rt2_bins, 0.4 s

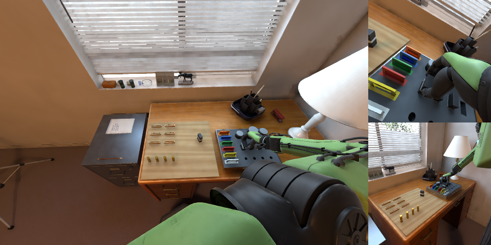R 286 -552 98, 7 13 -99, 90 -43 1, 33, tips 15 22 124, 24 70 125, 6 70 126, -10 43 56. Base. Head -28 52. Camera 116 -36 812, 54 -29 -79, -47 -88 0

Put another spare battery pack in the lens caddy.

0 128 129 121 125 122 128 205 128 128 128 128 128 128 128 128 128 128 128 128 128 128 128 128 128
